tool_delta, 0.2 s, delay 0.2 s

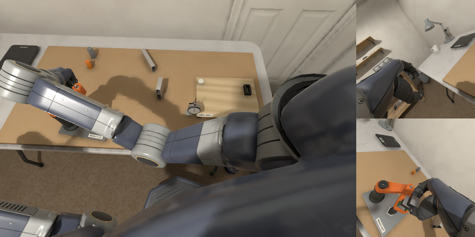R -367 467 326, -2 100 5, -33 -5 94, 23, tips 15 28 124, 24 66 125, 6 65 125, -10 43 56, -22 42 51. L -631 476 104, -45 86 24, 76 51 -40, 40, tips 15 -19 125, 24 -74 125, 6 -74 126, -10 -40 66, -21 -39 59. Base. Head -27 63. Camera 707, 0 89 45, 100 0 0

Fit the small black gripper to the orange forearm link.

R502500509500498500485t501518495i499492497m499490496r500500500l501499501 L500500500500500500501t500499500m500500500r500500500l500500499 B500500500
